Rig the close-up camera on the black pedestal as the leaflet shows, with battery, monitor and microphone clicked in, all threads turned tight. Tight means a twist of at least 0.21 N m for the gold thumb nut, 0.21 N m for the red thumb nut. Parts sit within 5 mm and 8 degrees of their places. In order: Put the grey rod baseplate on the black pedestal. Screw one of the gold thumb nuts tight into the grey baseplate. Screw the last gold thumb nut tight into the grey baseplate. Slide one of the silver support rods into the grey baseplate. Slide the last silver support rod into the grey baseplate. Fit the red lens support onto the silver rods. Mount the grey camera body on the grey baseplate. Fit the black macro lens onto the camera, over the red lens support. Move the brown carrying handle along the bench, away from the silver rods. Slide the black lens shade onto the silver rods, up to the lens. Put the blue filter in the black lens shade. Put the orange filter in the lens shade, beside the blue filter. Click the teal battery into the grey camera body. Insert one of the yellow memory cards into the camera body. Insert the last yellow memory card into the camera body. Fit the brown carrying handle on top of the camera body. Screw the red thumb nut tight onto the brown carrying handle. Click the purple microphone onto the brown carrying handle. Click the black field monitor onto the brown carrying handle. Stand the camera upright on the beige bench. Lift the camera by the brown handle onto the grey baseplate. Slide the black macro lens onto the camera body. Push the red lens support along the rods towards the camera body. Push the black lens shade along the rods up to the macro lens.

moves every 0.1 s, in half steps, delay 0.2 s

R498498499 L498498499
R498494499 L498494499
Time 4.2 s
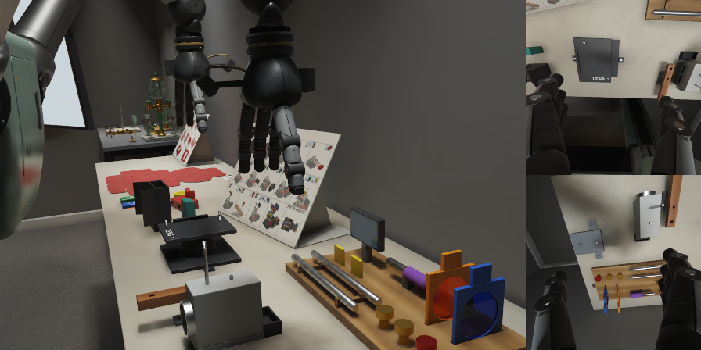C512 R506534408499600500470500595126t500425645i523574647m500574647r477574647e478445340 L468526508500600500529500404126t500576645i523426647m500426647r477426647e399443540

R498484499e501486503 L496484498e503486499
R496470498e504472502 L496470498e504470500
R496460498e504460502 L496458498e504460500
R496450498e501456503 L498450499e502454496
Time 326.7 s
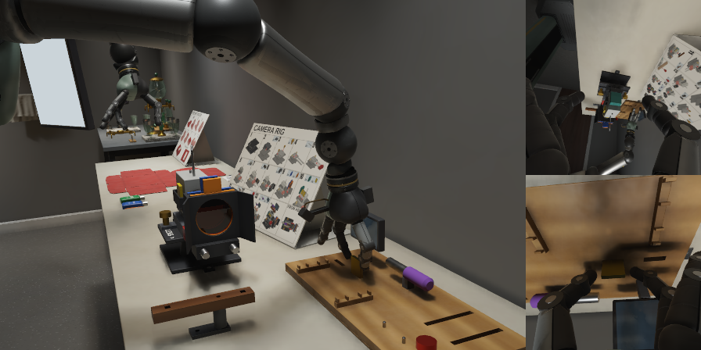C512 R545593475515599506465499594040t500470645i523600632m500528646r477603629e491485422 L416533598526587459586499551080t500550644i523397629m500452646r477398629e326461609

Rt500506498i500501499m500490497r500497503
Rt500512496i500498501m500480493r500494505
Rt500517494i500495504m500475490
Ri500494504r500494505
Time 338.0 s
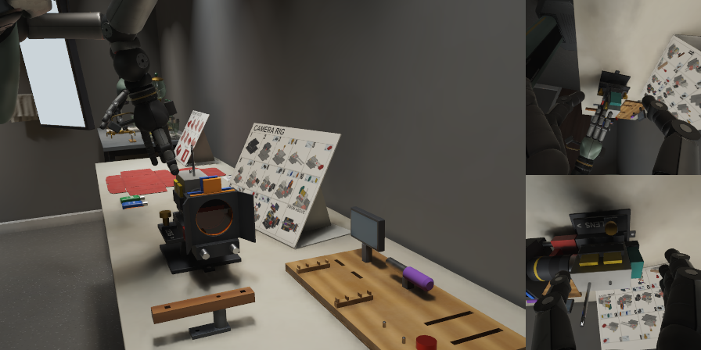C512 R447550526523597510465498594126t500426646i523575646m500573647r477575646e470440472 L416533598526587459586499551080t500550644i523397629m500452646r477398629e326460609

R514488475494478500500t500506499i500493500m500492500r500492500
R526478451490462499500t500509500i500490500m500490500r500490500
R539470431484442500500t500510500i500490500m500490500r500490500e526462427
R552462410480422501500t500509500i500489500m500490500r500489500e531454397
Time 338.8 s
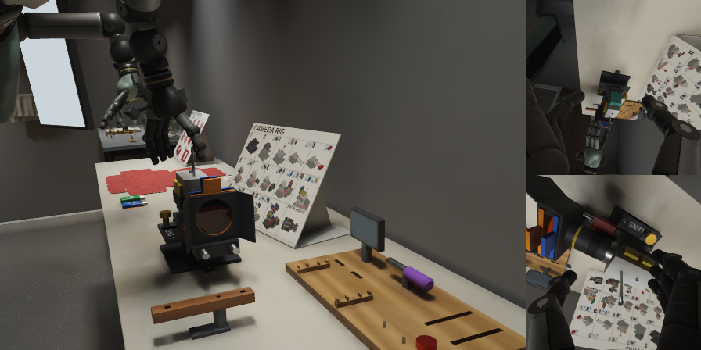C512 R461541503516598508411511545098t500440645i523556647m500555647r477555647e479428439 L416533598526587458586499551080t500550644i523397629m500452646r477398629e326460609

R544512395482404503500t500508499i500495500m500495500r500495500
R538524398483406501500t500509499i500495500m500495500r500495500e505514409
R532536403486408501500t500509500i500496500r500497500e504522422
R525546405487408502500t500500501i500499500m500499500r500499500e511546417
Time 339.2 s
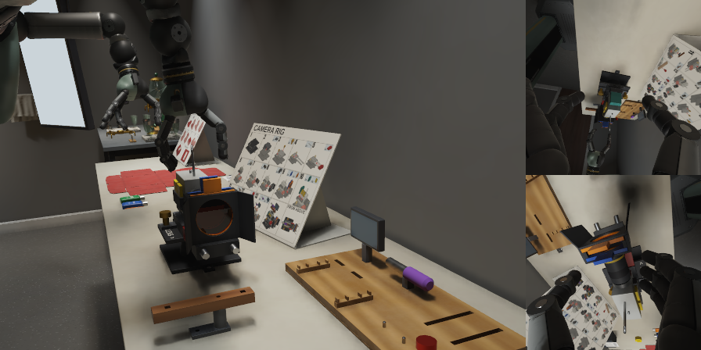C512 R471542480509600504404509474080t500447645i523545647m500544647r477544647e481429416 L416533598526587458586499551080t500550644i523397629m500452646r477398629e326460609

R516556408490408505500t500504500i500496500m500496500r500496500e516584405
R509566407492408503500t500500499i500498500m500499500r500499500e512612394
R506572407495408503500t500505500e497614400
R503574415495410503500t500505500e485596413
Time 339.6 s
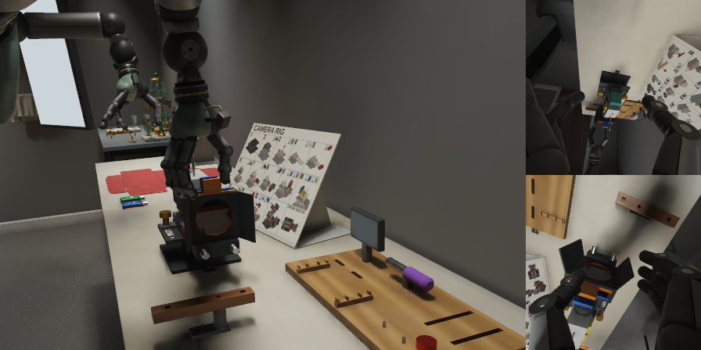C512 R475553460504600501444503417072t500451645i523542647m500541647r477541647e483446394 L416533598526587458586499551080t500550644i523397629m500452646r477398629e326460609

R500576421496416502500i500497500m500498500r500498500e476582427
R496572428497422503500t500501500i500500499m500501500r500501500e470574434
R496562441497436503500t500501500i500500499m500500499r500499500e469564444 Le504500501
R499550459499456502500t500501500i500501500m500501500r500501500e476546463
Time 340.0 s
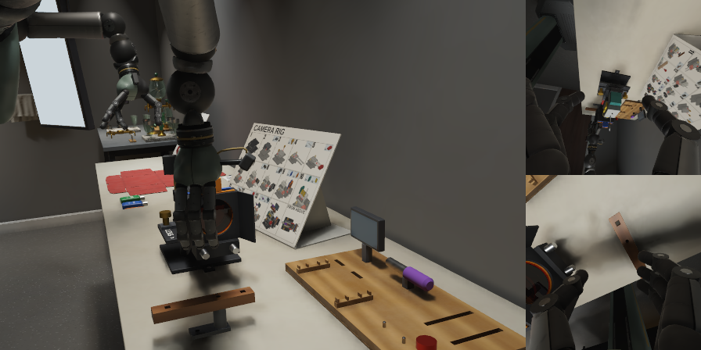C512 R476570442501600500505500400067t500456645i523540647m500540647r477541647e478465376 L416533598526587459586499551080t500550644i523397629m500452646r477398629e326460609

R500536476500474500500e487528481
R499524489500488500500
R498514499
R499508502
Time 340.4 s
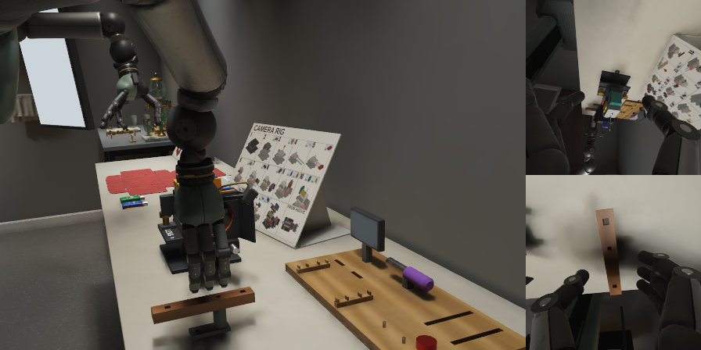C512 R476580434500600500534500406068t500456645i523541646m500541647r477541647e474473370 L416533598526587459586499551080t500550644i523397629m500452646r477398629e326460609

hold
hold
hold
R498500499
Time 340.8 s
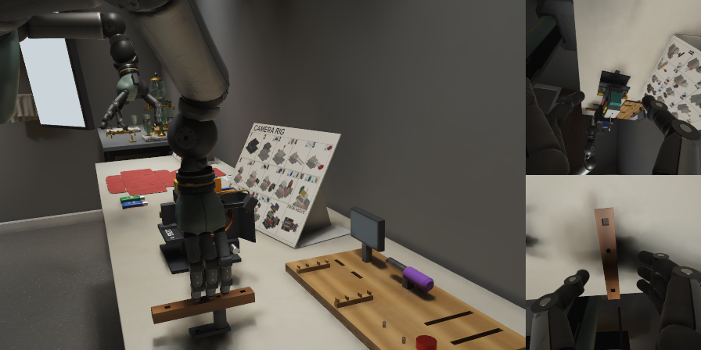C512 R476582434500600500534500406067t500457645i523541646m500542647r477541647e475473371 L416533598526587459586499551080t500550644i523397629m500452646r477398629e326460609

Rt500503500i500497500m500497500r500497500
R499504502t500506500i500494500m500494500r500494500
R499510502502498501500t500509500i500491500m500491500r500490500
R499518504t500511500i500489500m500489500r500489500
R499526504t500512500i500488500m500488500r500488500e506518511
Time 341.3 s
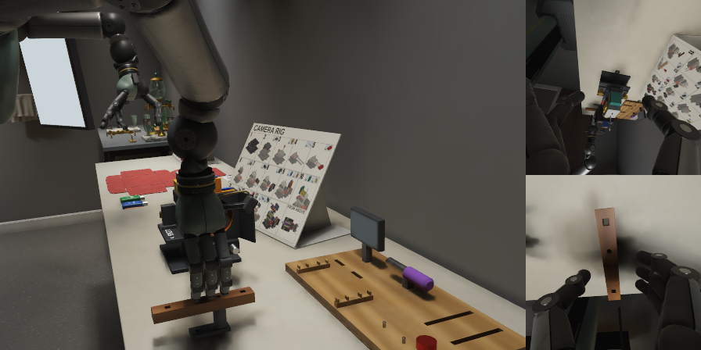C512 R476583435499600500535500406058t500461645i523536647m500537647r477536647e475473371 L416533598526587459586499551080t500550644i523397629m500452646r477398629e326460609

R500532503t500512500i500488500m500488500r500488500e506522511
R500530500t500512500i500488500m500488500r500488500e506516511
R500522500t500513500i500488500m500488500r500488500e505512510
R498512499t500504499i500499500m500498500r500498500
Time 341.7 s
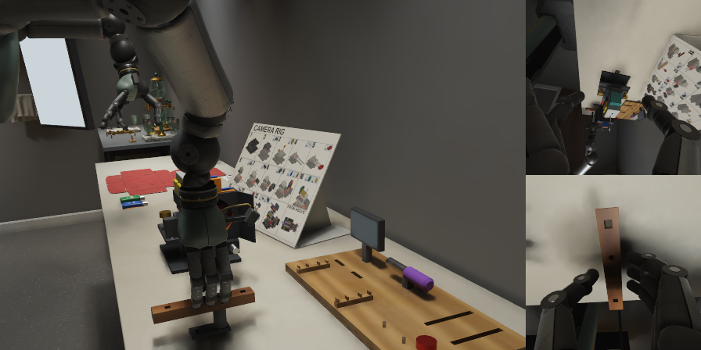C512 R476590436499600500535501406032t500474645i523523647m500523647r477522647e477477374 L416533598526587459586499551080t500550644i523397629m500452646r477398629e326460609

R497504500t500516494i500493497m500492497r500492497
Rt500530484i500485493m500485493r500484493
R498500499t500540474i500476490m500477490r500477490
hold
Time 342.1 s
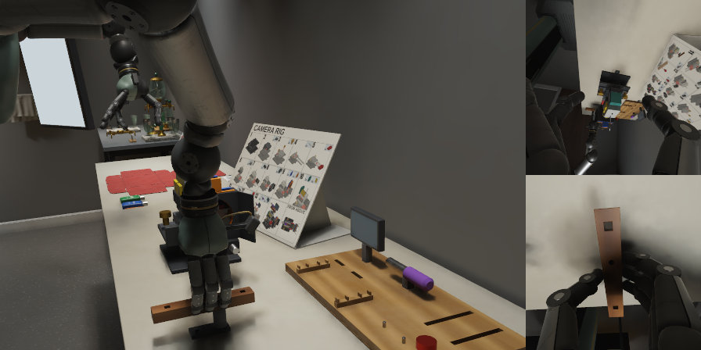C512 R476591436499600500535500406020t500480644i523518646m500518646r477518646e477478374 L416533598526587459586499551080t500550644i523397629m500452646r477398629e326460609

Rt500538476m500477490r500476490
Ri500476490
R498500499t500537477
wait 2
R498496499
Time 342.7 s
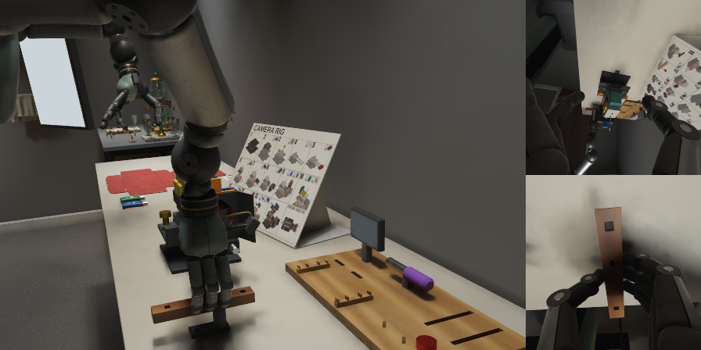C512 R476591436499600500535500406019t500481643i523518646m500518646r477518646e477478374 L416533598526587459586499551080t500550644i523397629m500452646r477398629e326460609

R498492499
R498484499
R498474499
R499462504500502500500
R499450513500504500500
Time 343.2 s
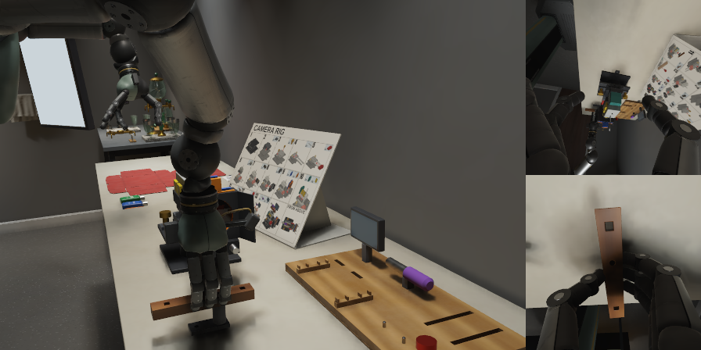C512 R476588436499600500535501406019t500481643i523518646m500518646r477518646e476477373 L416533598526587459586499551080t500550644i523397629m500452646r477398629e326460609

R505436525500508500500
R505426536499510502500
R506412551499514502500
R507404562500518500500e529452552
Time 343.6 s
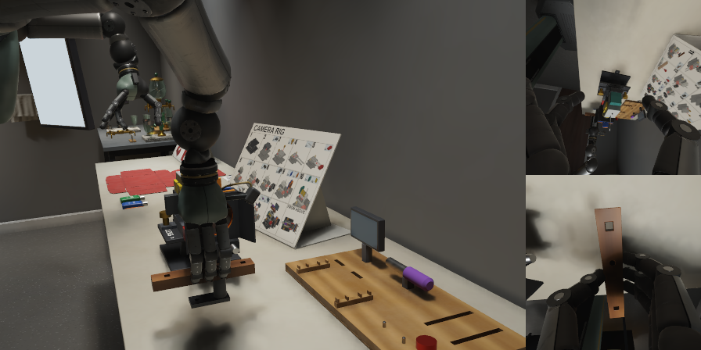C512 R477575441499600500530501405019t500481643i523518646m500518646r477518646e478473375 L416533598526587459586499551080t500550644i523397629m500452646r477398629e326460609

R508400568500518500500e530424563
R509396569499518502500e525406572
R508396568499520502500e513404570
R509396569499522502500e505402568
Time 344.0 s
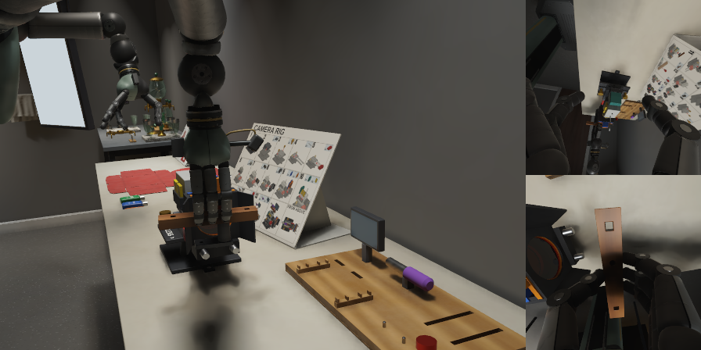C512 R479554455499600500517500401019t500481643i523518646m500518646r477518646e483458387 L416533598526587459586499551080t500550644i523397629m500452646r477398629e326460609

R505404568499524502500e498412567
R498412570500528500500e489414570
R484422576499540502500e490428576
R472438581499552502500e493452581
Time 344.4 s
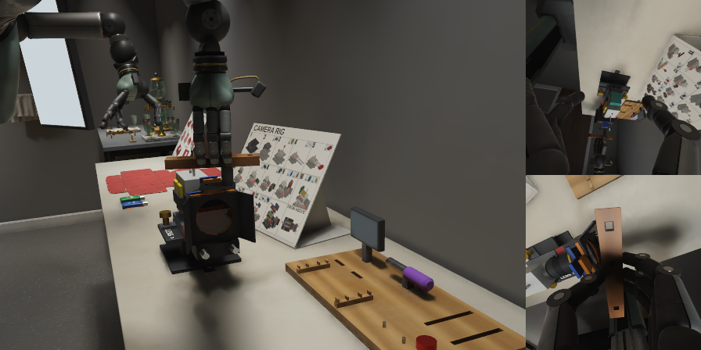C512 R480533471498600499498499400019t500481643i523518646m500518646r477518646e483437401 L416533598526587459586499551080t500550644i523397629m500452646r477398629e326460609

R459456586497566503500e491458590
R451468590497574503500e487462597
R448476593497576500500e490478600
R450482597497574500500e490494603
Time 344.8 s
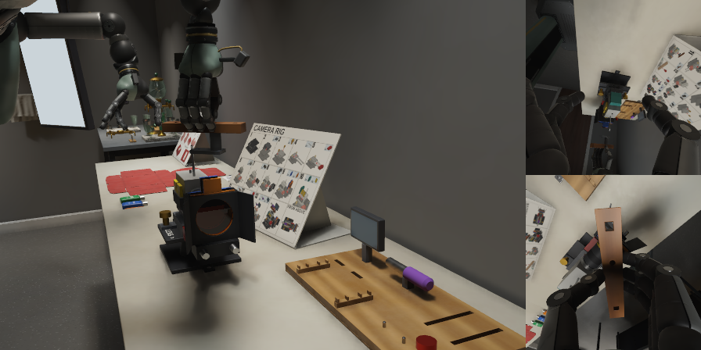C512 R472522490496600498453496412019t500481643i523518646m500518646r477518646e480427421 L416533598526587459586499551080t500550644i523397629m500452646r477398629e326460609

R460484598499566502500
R468486597500558500500t500536478m500476490r500475489
R476490585501548498500e472492584
R483494565501536498500e469486566
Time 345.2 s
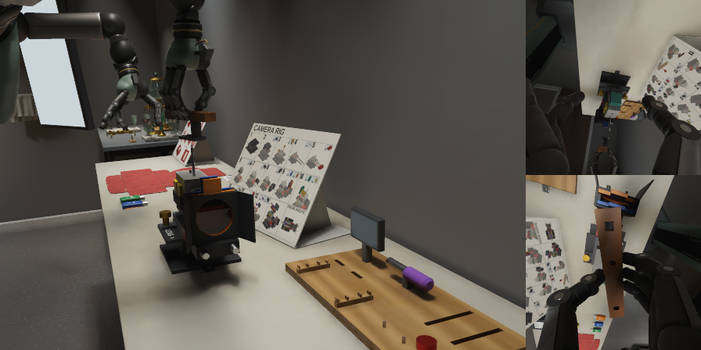C512 R463519513495600498416494447019t500481643i523518646m500518646r477518646e477426443 L416533598526587459586499551080t500550644i523397629m500452646r477398629e326460609

R489498543501524498500e482498545
R493506523501514498500e494510529
R498508509503506500500e500510516
R500508500
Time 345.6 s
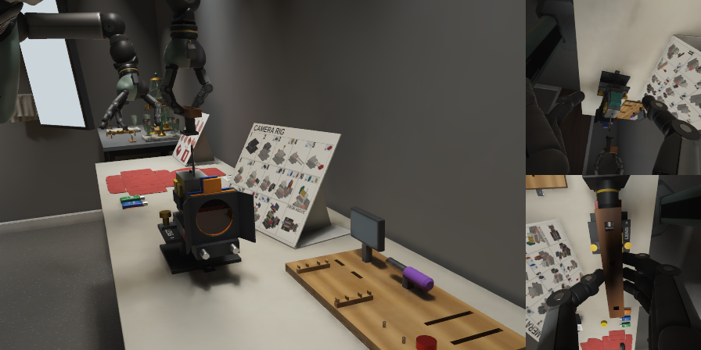C512 R460519524496600498407495465019t500481643i523518646m500518646r477518646e473425453 L416533598526587459586499551080t500550644i523397629m500452646r477398629e326460609

R501506496
R500502494500500500500
hold
R497498497
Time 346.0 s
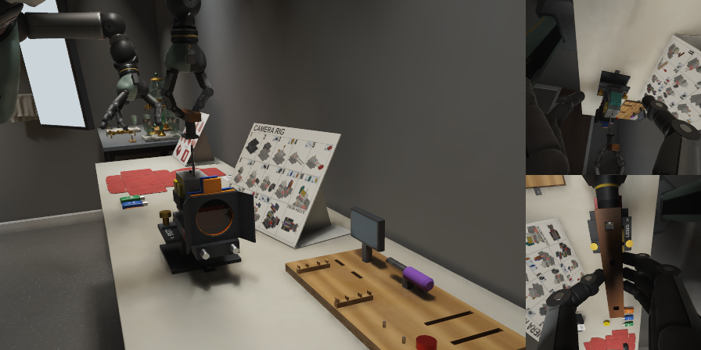C512 R461521525495600499406495465019t500481643i523518646m500518646r477518646e473426454 L416533598526587459586499551080t500550644i523397629m500452646r477398629e326460609

hold
hold
hold
R501500493
R501500493500500503500
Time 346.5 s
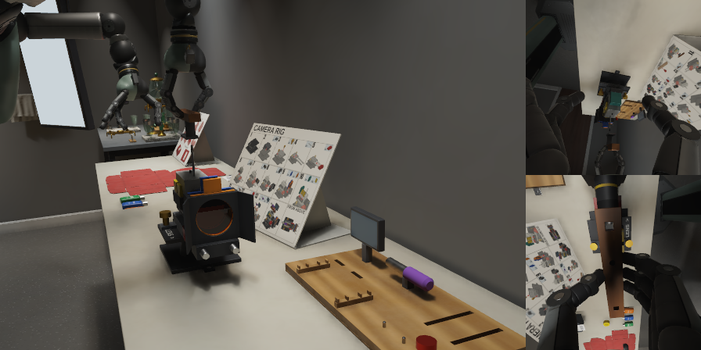C512 R461521525495600499406495465019t500481643i523518646m500518646r477518646e473426454 L416533598526587459586499551080t500550644i523397629m500452646r477398629e326460609

R501502493
R500506494
R500508494
R498510496
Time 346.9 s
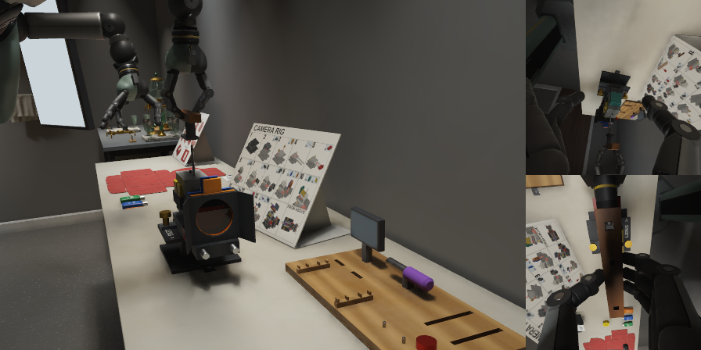C512 R461522524494600499406494465019t500481643i523518646m500518646r477518646e474427453 L416533598526587459586499551080t500550644i523397629m500452646r477398629e326460609

R498510496
R498508496
R500508497
R500510497
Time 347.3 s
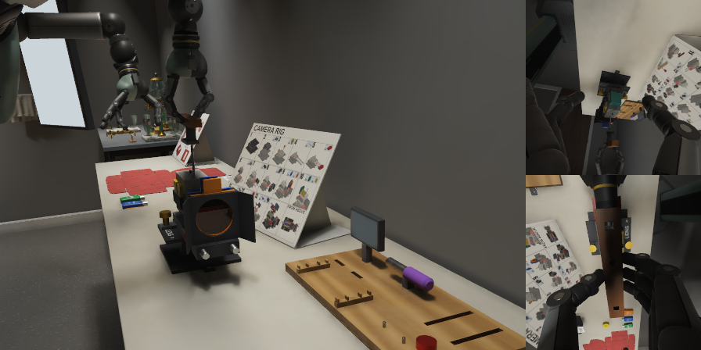C512 R461524524494600499406494465019t500481643i523518646m500518646r477518646e475429454 L416533598526587459586499551080t500550644i523397629m500452646r477398629e326460609

R498510496t500536479i500475489m500476489r500475488
R498506496
R498502496
R498502496
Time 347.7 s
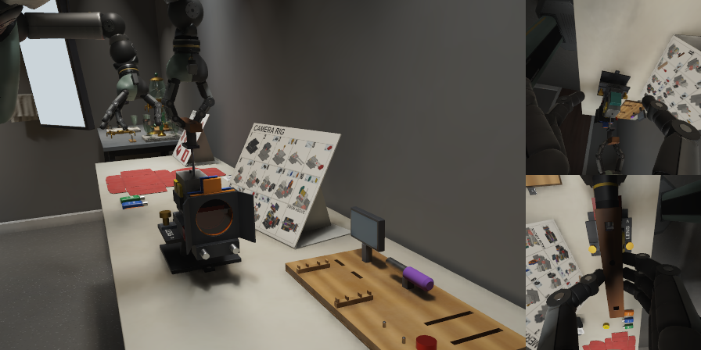C512 R461527524494600499406494465019t500481643i523518646m500518646r477518646e475430454 L416533598526587459586499551080t500550644i523397629m500452646r477398629e326460609

R500502497
R500504497
R498504496
R498504496
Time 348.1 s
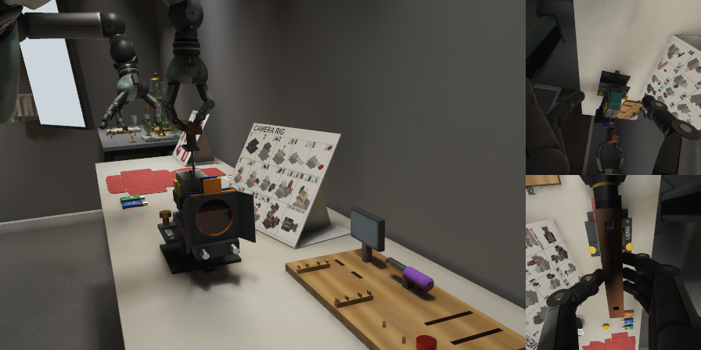C512 R461528524494600499406494465019t500481643i523518646m500518646r477518646e476431454 L416533598526587459586499551080t500550644i523397629m500452646r477398629e326460609

R500504497
hold
R498500496
hold
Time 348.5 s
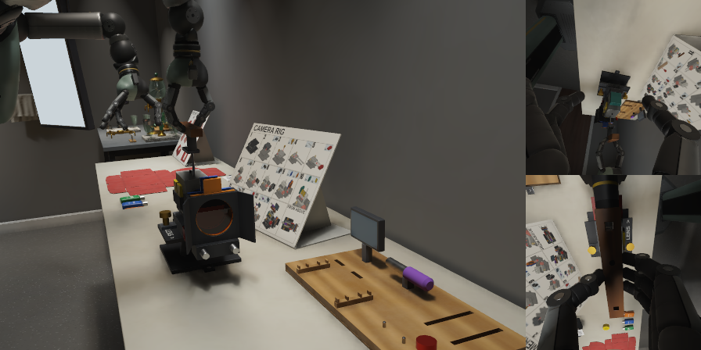C512 R461529524494600499406494465019t500481643i523518646m500518646r477518646e476431455 L416533598526587459586499551080t500550644i523397629m500452646r477398629e326460609

hold
R498508496
R498520496
R500534497
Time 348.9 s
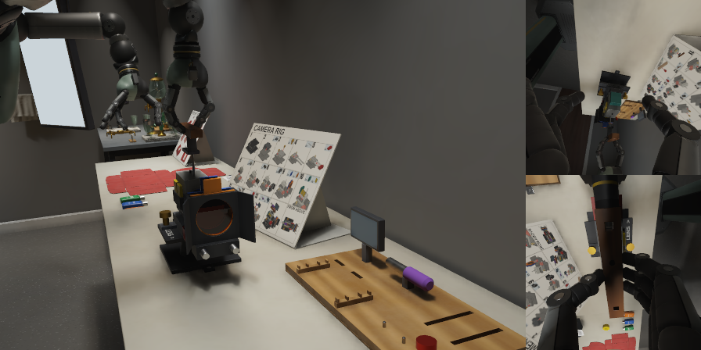C512 R461530524494600499406494465019t500481643i523518646m500518646r477518646e476432455 L416533598526587459586499551080t500550644i523397629m500452646r477398629e326460609

R500540497500500500500
R498536496
R500524497
R498512496
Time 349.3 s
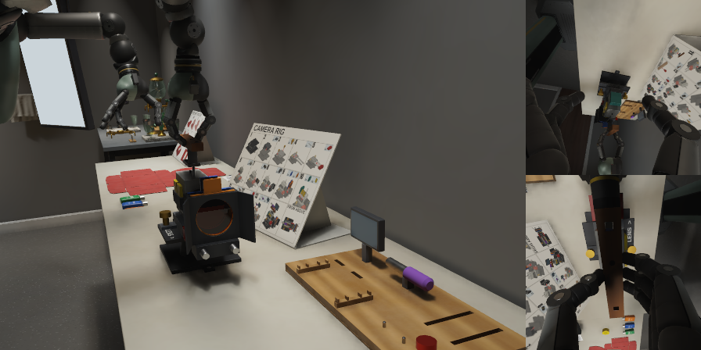C512 R461539524494600499406494465019t500481643i523518646m500518646r477518646e478437457 L416533598526587459586499551080t500550644i523397629m500452646r477398629e326460609

R498502496
hold
hold
R500498497
R500502497t500536480
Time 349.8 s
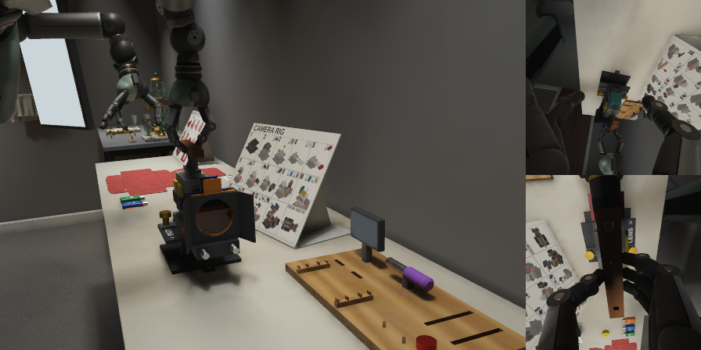C512 R461540524494600499406494465019t500481643i523518646m500518646r477518646e478438457 L416533598526587459586499551080t500550644i523397629m500452646r477398629e326460609

R500506497
R500508497
R498508496
R498506496e496500507
R500504497
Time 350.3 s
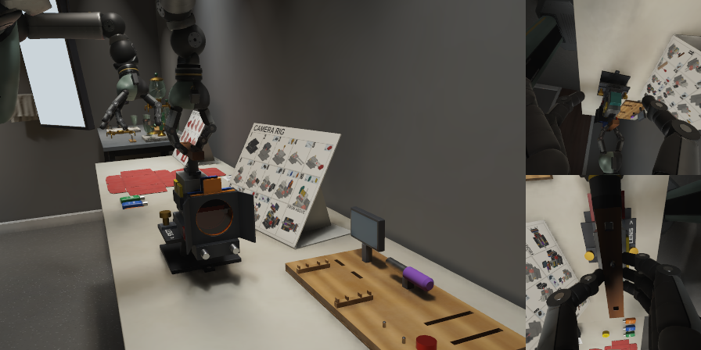C512 R461542524494600499406494465019t500481644i523518646m500518646r477517646e478439458 L416533598526587459586499551080t500550644i523397629m500452646r477398629e326460609

hold
hold
hold
R500502497t500525489i500484494m500484494r500483494
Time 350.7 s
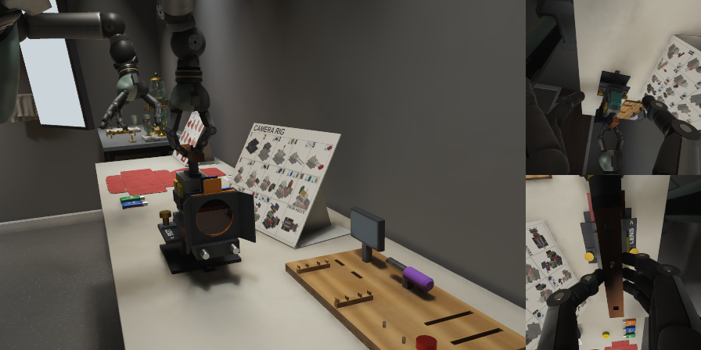C512 R461542524494600499406494465019t500481644i523518646m500518646r477517646e478438458 L416533598526587459586499551080t500550644i523397629m500452646r477398629e326460609

Rt500506498i500496499m500496499r500496499
Rt500499500i500501500m500501500r500501500
hold
Rt500499500
R500500497i500500499m500501500r500500499
R498494496t500497500i500503500m500503500r500503500
R498490496t500493500i500507500m500507500r500507500
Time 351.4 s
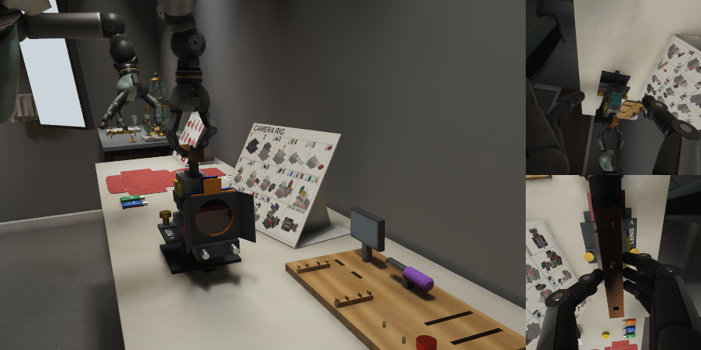C512 R461543524494600499406494465024t500478644i523520646m500520646r477520646e478439458 L416533598526587459586499551080t500550644i523397629m500452646r477398629e326460609

R500480497t500492500r500508500
R500472497t500495500r500505500
R500460497t500498500
R500452497t500500501
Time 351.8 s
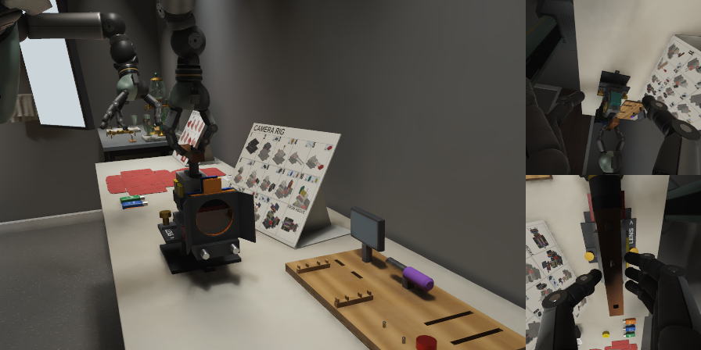C512 R461540524494600499406494465036t500472644i523526646m500526646r477526646e478437457 L416533598526587459586499551080t500550644i523397629m500452646r477398629e326460609

R501442496
R500438497
R500442497
R500450497
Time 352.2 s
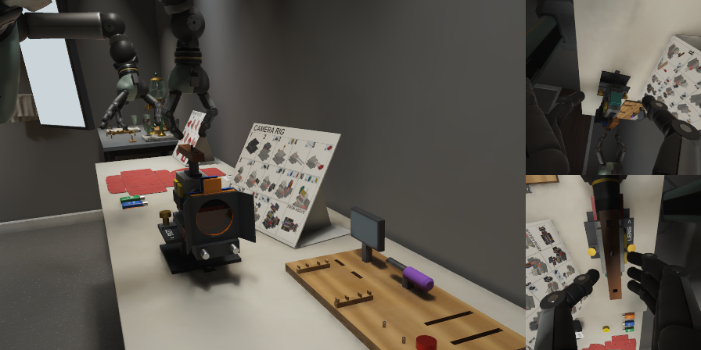C512 R461527524494600499406494465038t500471645i523527646m500527646r477527646e476430454 L416533598526587459586499551080t500550644i523397629m500452646r477398629e326460609

R500464497
R498480496
R498490496
hold
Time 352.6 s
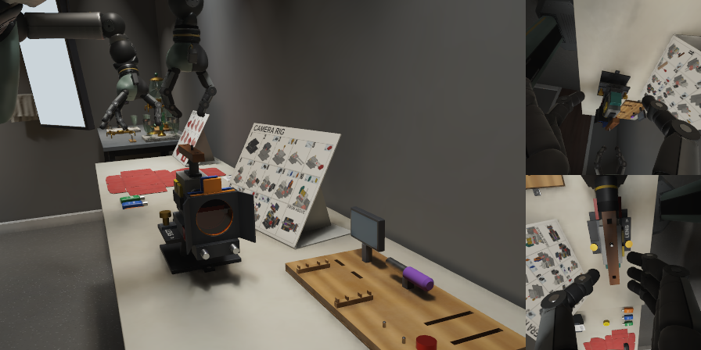C512 R461520524494600499406494465038t500471645i523527646m500527646r477527646e474426453 L416533598526587459586499551080t500550644i523397629m500452646r477398629e326460609

hold
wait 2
B501500500
B508502500
B519504500
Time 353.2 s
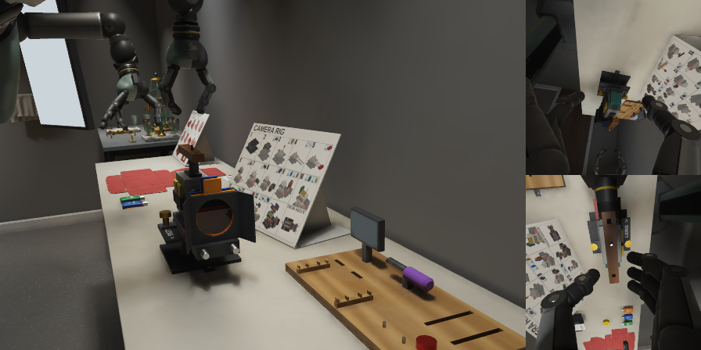C512 R461519524494600499406494465038t500472645i523527646m500527646r477527646e474426453 L416533598526587459586499551080t500550644i523397629m500452646r477398629e326460609

B530507500
B535508501
B534507501
B526505500
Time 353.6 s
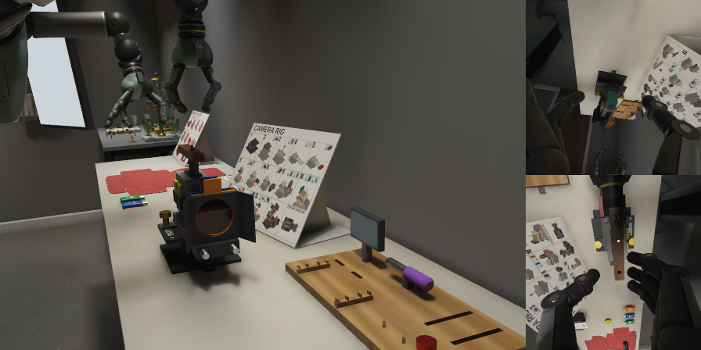C512 R468519530494600499406494465038t500472645i523527646m500527646r477527646e482426461 L423533604526587459586499551080t500550644i523397629m500452646r477398629e335460617

B513503500
hold
hold
hold
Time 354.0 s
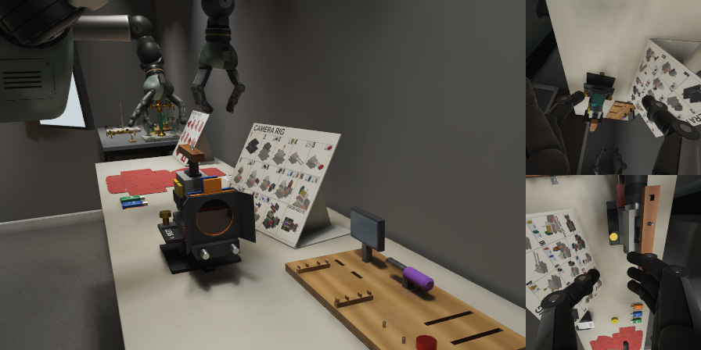C512 R476519538494600498406493465038t500472645i523527646m500527646r477527646e488426465 L431534612525587458586500552080t500550644i523397629m500452646r477398629e339461622

hold
hold
hold
hold
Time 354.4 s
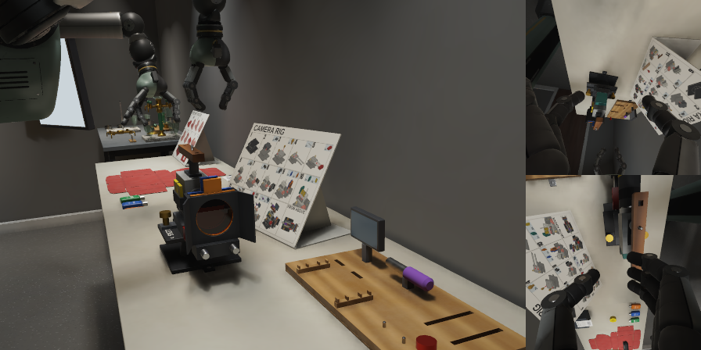C512 R475519537494600499406494465038t500472645i523527646m500527646r477527646e487426466 L429533611526587459586499551080t500550644i523397629m500452646r477398629e340460621

hold
hold
hold
R501500498t500495502i500508502m500505502r500508502
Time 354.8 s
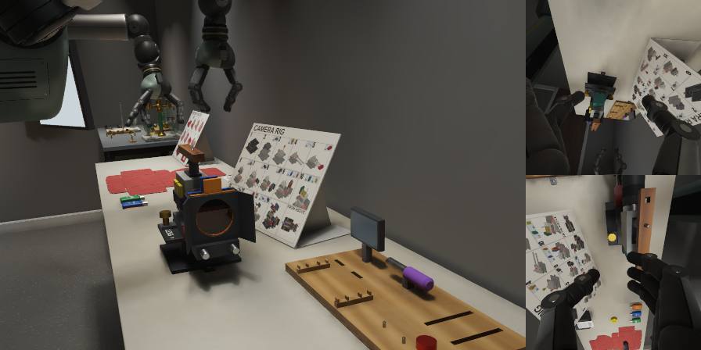C512 R475519537494600499406494465038t500472645i523527646m500527646r477527646e488426465 L430533611526587459586499551080t500550644i523397629m500452646r477398629e339460622

Rt500481504i500524503m500518504r500524503
Rt500467503i500554496m500535503r500554496
Rt500462500i500563485m500540499r500563485
Rt500467496i500550481m500530496r500550481
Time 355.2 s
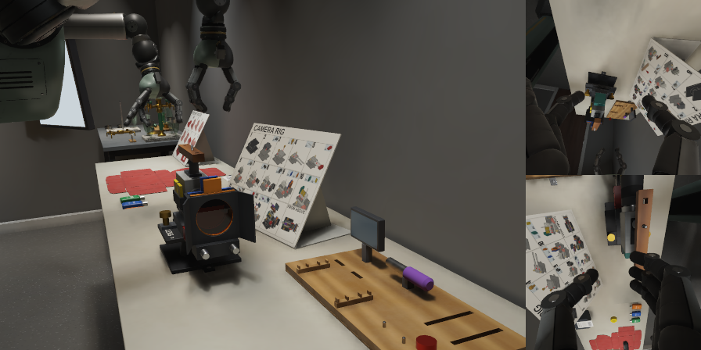C512 R475519537494600499406494465069t500457649i523551650m500544651r477551650e488426466 L430533611526587458586499551080t500550644i523397629m500452646r477398629e340460622

Rm500516496
Ri500511491r500510492
Rr500505496
Rt500499499m500500499 Lt500499500m500502500
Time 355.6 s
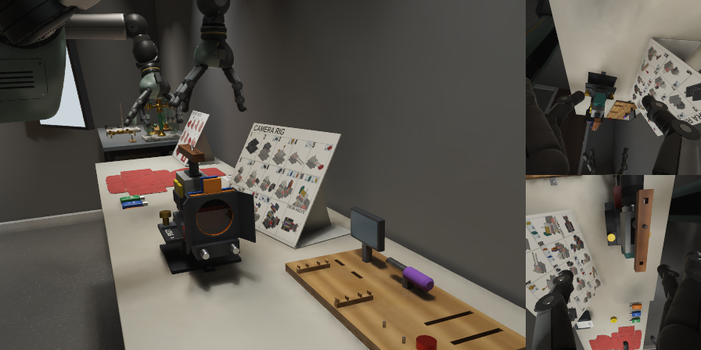C512 R475519537494600499406494465126t500428646i523599632m500572647r477599632e488426465 L430533611526587459586499551080t500550644i523397629m500452646r477398629e339460622

R505502488t500503500m500496500 L503500487498502499500t500495500m500505500
R510508477t500507500m500492500 L507500474494502498500m500506501
R523516456t500509500m500490500 L515500452487504494500
R537524434t500511500m500490500 L523502428479508490500t500497500m500503500
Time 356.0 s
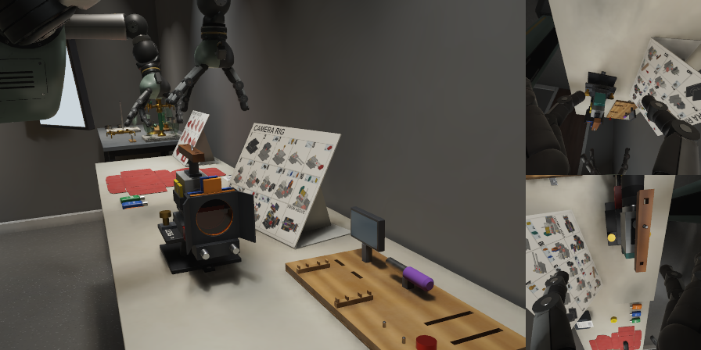C512 R476519536494600499406494465126t500428645i523602629m500571647r477603629e489427464 L430533610526587457586499551075t500548644i523397629m500455646r477398629e340460622

R551536412501500498500t500509499m500490499 L534506400472510489500
R561544394t500507500m500489500e529520412 L543506381468510485500t500500501
R567548383t500506499m500489500e526522403 L545508369463512481500t500495500i500501501m500508499r500501501e529514507
R566546382500500497500t500506499m500489500e520528401 L544508371462512480500t500499500i500500499m500500501r500499500
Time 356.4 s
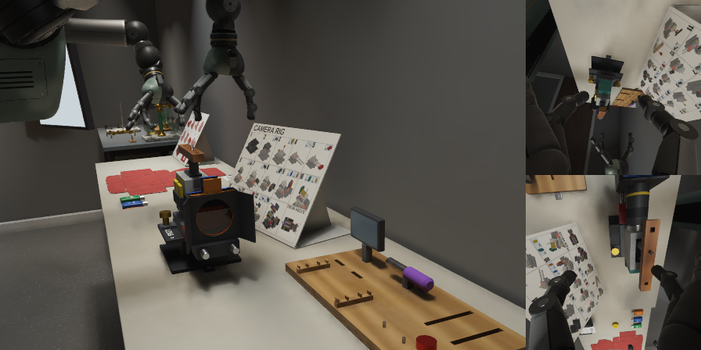C512 R485526521495600499406495465101t500439645i523602629m500558647r477603629e495431447 L437534592529576442589501546068t500545644i523397629m500459646r477398629e343463623

R567550381t500507499m500489500e514532398 L539510383465510483500t500498500i500500499m500499500
R567550381t500508500m500495500e507534400 L533510399471508485500i500499499
R569548382t500508500m500496500e501534405 L526508422481504489500i500499500
R567548383500500497500t500509500e497544407 L517508444488502492500i500500501m500499500
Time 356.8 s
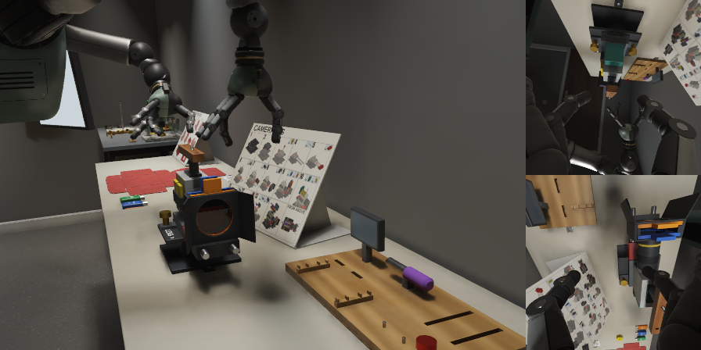C512 R502539492495600500406496465080t500447645i523602629m500544647r477603629e499437424 L447536563531552421593500537065t500543645i523398629m500460647r477397629e351467624

R567548381t500505500i500499501m500487499e494560404 L510506464493500496500i500501501
R566550379t500498500i500501500m500499500e487554414 L506506478497500497500
R566550382500500497500t500499500e482554423 L502504489
R566548385t500503500e480554432 L500502494i500497498
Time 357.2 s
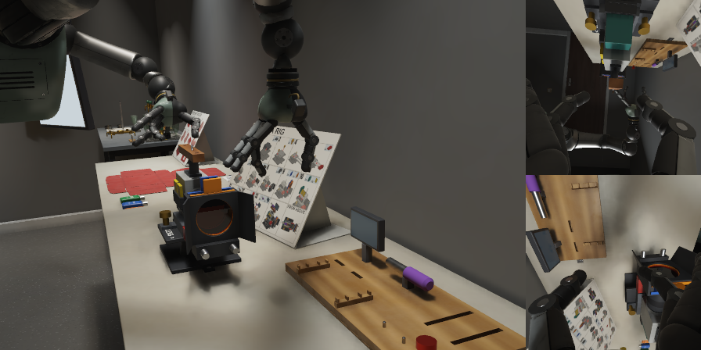C512 R515549469496600500406496465067t500453645i523602629m500538646r477603629e496448402 L450538555532547418593499536066t500543645i523398630m500459646r477397629e356470625

R566548385t500505500e479554442
R567548383500502497500e480548453 Li500497498
R569550382e480544459
R566548385500500497500e489540477
